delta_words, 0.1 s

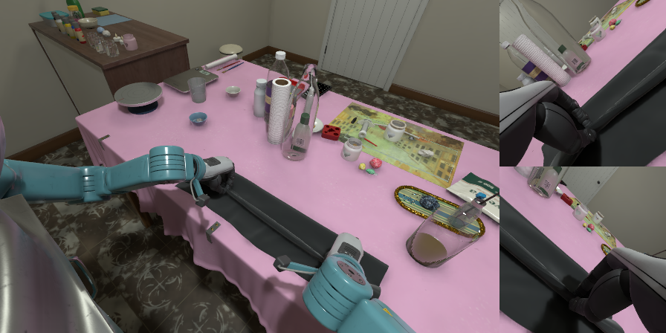R 194 515 225, 10 99 13, 63 -17 76, 0, tips 15 34 124, 17 47 124, 4 44 124. L -57 515 437, 11 99 13, -63 17 -76, 0, tips 17 -36 123, 20 -50 124, 5 -46 125. Camera 541, 1 70 71, 100 -2 0

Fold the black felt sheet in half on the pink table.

R left 3 down 2 near 3 tipaway 0 open 1t503518494i502488495m500496498 L left 2 down 1 near 3 tipaway 0t501484494i500508497m500505497
